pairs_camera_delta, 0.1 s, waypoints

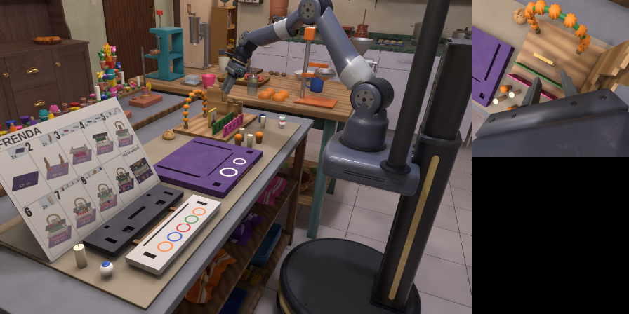R -45 -296 1543, -44 86 26, -32 -42 85, 40. Base. Camera 595, 4 -90 -44

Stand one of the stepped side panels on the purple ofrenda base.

position x=-16 y=-38 z=+50 rotation rx=-0.1 ry=+15.3 rz=+7.3 grip=-3 | base forward=+0 left=+0 turn_left=+0.0
